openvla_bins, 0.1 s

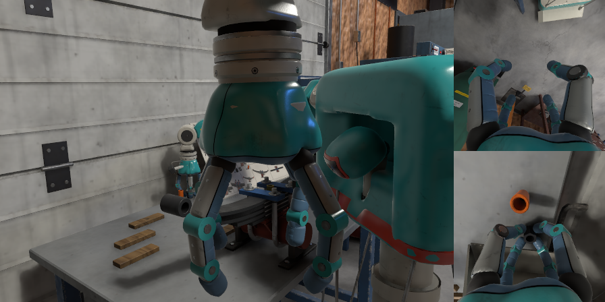R -133 153 1254, 3 98 18, -18 -17 97, 20, tips 0 -16 123, 18 0 123, 0 17 123, -17 0 123. L 25 76 261, 3 98 18, 70 -15 69, 77, tips 0 45 123, 45 0 123, 0 -45 123, -45 0 123. Base. Camera 381, -3 -98 -17

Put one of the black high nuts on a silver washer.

128 128 128 128 128 128 4 128 128 128 128 128 128 128 128 128 129 128 128 128 128 128 128 128 128 155 128 128 128 128 128 128 128 128 128 128 128 128 128 128 128
